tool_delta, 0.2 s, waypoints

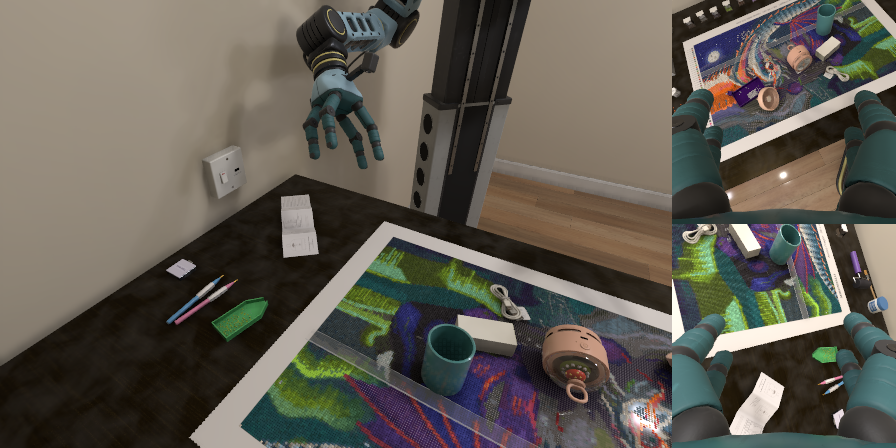R 16 235 531, 19 67 -72, -67 -44 -59, 98, tips 19 -57 132, 19 57 132, -19 57 132, -19 -57 132. L 528 138 412, -56 67 -49, -56 13 82, 112, tips 19 66 131, 19 -66 131, -19 -66 131, -19 66 131. Camera 444, -1 58 82, 100 1 0

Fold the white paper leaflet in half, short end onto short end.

R474495496503491474484t500510499i500490499m500490499r500510499 L500500500500500500500
